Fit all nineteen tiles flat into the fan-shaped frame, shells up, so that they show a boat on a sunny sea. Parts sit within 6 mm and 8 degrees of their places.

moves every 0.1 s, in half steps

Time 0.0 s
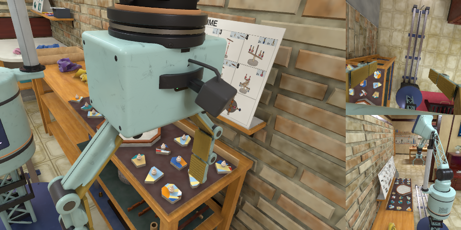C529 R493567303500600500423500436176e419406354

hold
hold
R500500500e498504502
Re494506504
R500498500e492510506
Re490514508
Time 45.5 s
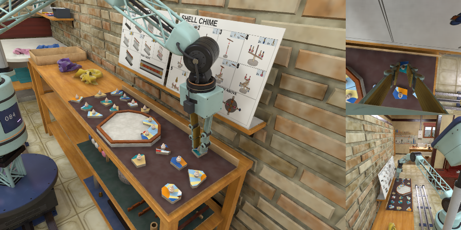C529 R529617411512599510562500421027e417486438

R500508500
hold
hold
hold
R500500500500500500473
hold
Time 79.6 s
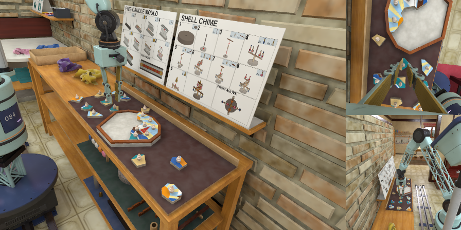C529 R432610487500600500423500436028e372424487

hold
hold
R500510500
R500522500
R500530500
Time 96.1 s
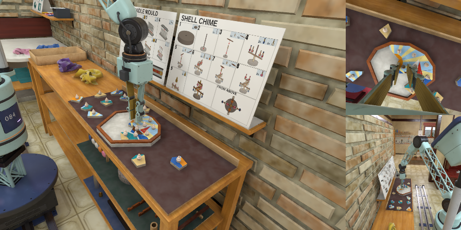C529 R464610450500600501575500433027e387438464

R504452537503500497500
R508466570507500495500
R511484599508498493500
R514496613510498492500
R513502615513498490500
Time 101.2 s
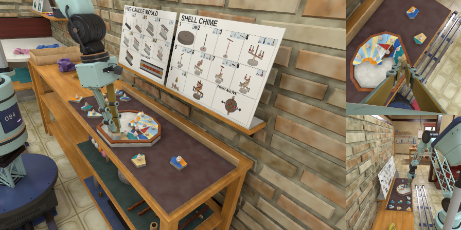C529 R448608423519598493462501408015e370427452

R500512500
hold
hold
hold
R500504500
R499508498
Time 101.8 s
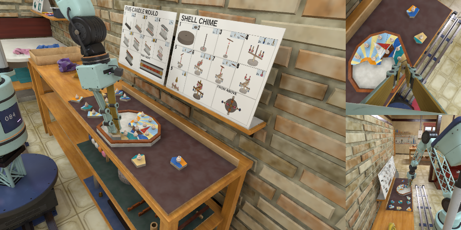C529 R448610423519598492462500408015e371428452

R499510498
R500510500
R500510500
R500510500
R500508500
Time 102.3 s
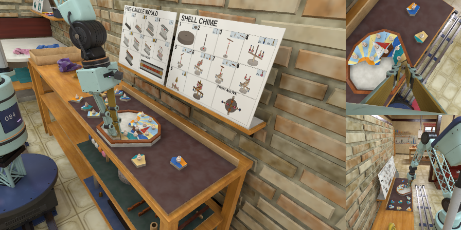C529 R447613423519598492462500408015e373429451

R501508497
R504508494
hold
R501502497
hold
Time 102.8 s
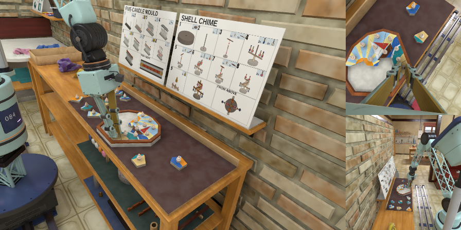C529 R448614422519598492462500408015e374431450

R500502500
hold
hold
R500502500500500500512
hold
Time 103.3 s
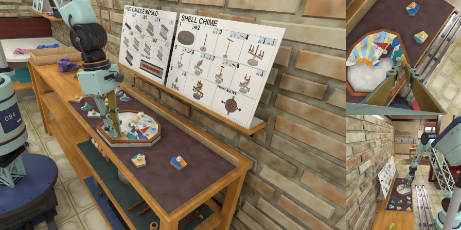C529 R448614422519598492462500408015e375431450

hold
hold
R502492499
R502476499
R495460504
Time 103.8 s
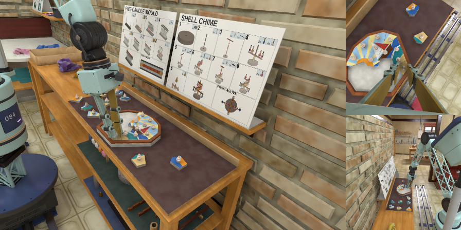C529 R448612422519598492462500408028e373429451

R488452513
R475456529501500502500
R456470556501498504500
R438484578502496506500
R427494591504494509500
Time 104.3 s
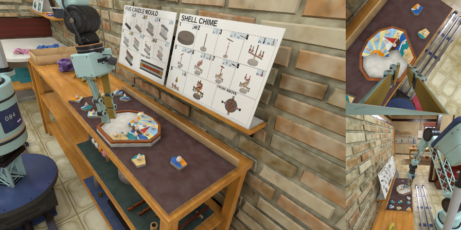C529 R439602434518598492463500407028e363420459

R422500597505494513500
R421500600506492515500
R421500598508492516500
R421500598508492516500
R421502600508492516500
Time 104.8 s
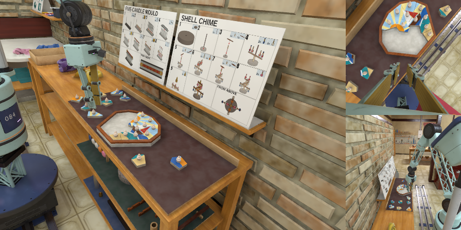C529 R419602458510599496469499405028e355414473

R419502601507492519500
R421502598507492519500
R421500600508492516500
R419500601508492516500
R419502601509492518500
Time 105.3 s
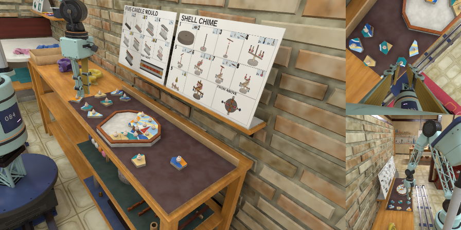C529 R395602488497600499477498403028e349411488

R424504595509492518500
R435512581508494514500
R450522565507496512500
R471528540508496510500
R486526519507498508500
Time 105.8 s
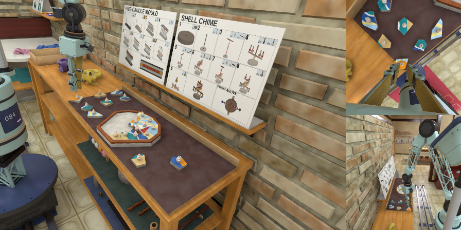C529 R380606507488599500482497402028e350412500

R496520506
R501510502
R500504500
R500502500
hold
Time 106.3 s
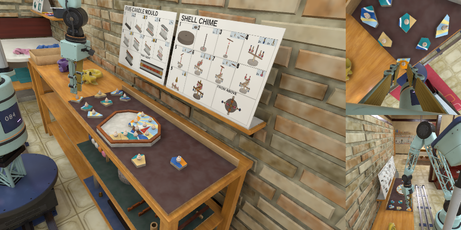C529 R379609508485599502482500402028e355414500

hold
R500510500
R500522500
R500528500
R500528500
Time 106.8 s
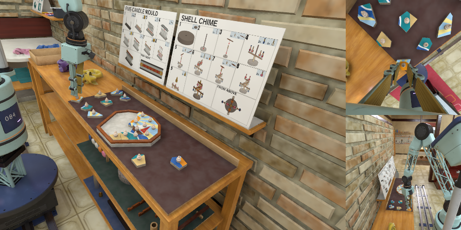C529 R379613508485599502482500402028e359417500

R500526500
R500520500
R500512500
R500508500
hold
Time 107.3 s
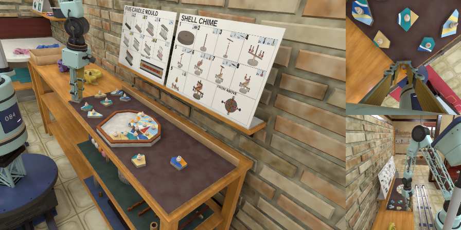C529 R379618508485599502482500402028e365420501

hold
hold
R500500500500500500472
hold
hold
hold
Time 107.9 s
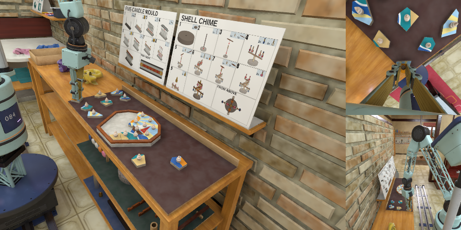C529 R379618508485599502482500402016e365420501

hold
hold
R500490500
R500474500
R505452496500498500500
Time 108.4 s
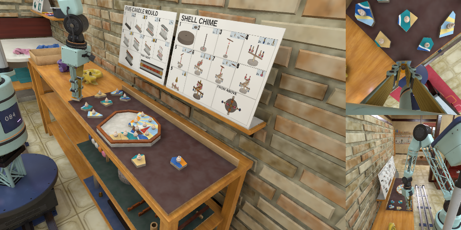C529 R379614508485599502483500402015e362418501

R516432492500492500500
R535430480501478502500
R560448468501458502500
R583470454499438503500
R598488444496420501500
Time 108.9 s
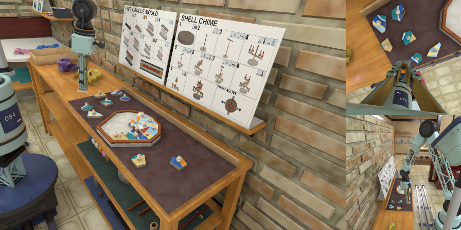C529 R392600501484599500513502401015e352412495

R608500440495410498500
R609504439496408495500
R604502442495410493500
R598502444495412493500
R595500445495416493500
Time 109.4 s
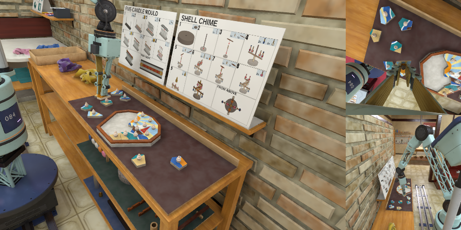C529 R422600484491599488587502451015e363418491

R593500446496420495500
R591502447498422494500
R595502445498426494500
R601502441498432494500
R595514445498448494500
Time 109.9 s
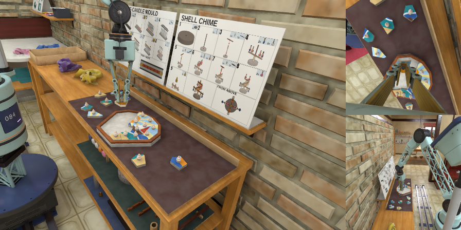C529 R448600469501599486598501517015e372424484

R575530455498468494500
R548538470496484495500
R526536485
R509528496
R502518499
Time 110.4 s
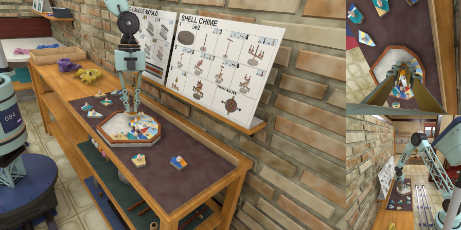C529 R458609463504599485596500527015e382432480

R500508500
hold
R500502500
hold
hold
R500502500
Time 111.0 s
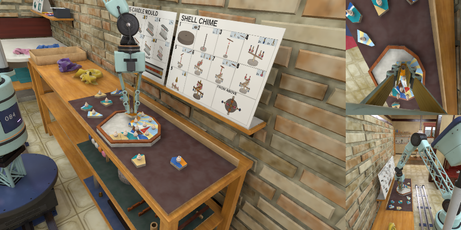C529 R458610463504599485596500527015e383432480

R500506500
R500510500
R500512500
R500512500
R500510500
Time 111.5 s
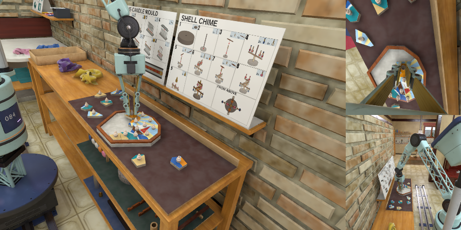C529 R458612463504599485596500527015e384434480

R500508500
R502508499
R504508499
R504504499
R502502499
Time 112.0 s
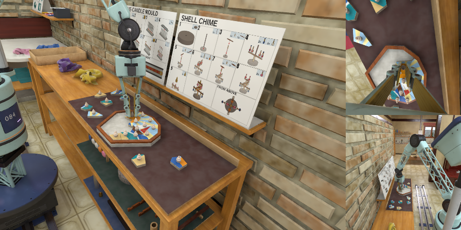C529 R458614463504599485596500527015e386435480

hold
hold
R500502500500500500512
hold
hold
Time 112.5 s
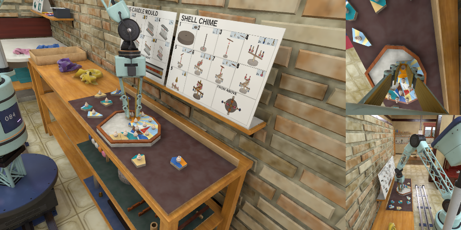C529 R458614463504599485596500527028e386435479

hold
R500498500
R500484500
R498466501
R490454502500502500500
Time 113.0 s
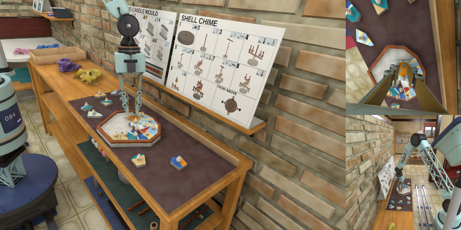C529 R458609463505599485596500527028e383433480

R475454503502508499500
R447464508504522500500
R419476513507538502500
R399490516510548503500
R387496519510554504500
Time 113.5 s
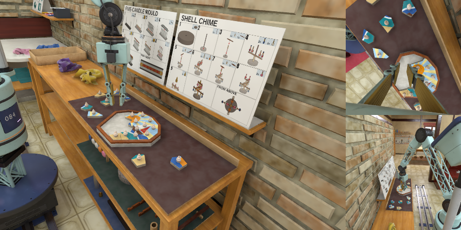C529 R438602466502599489600498496028e370423480

R383502519512556502500
R386506517512556502500
R406516513512554502500
R433528511512552502500
R459530505510540503500
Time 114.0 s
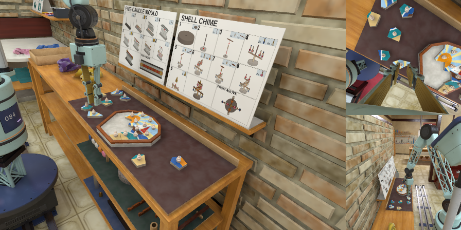C529 R413606471501600498585498448028e360416478

R481526501505526502500
R496518500503512503500
R498510501
R500504500
R500502500
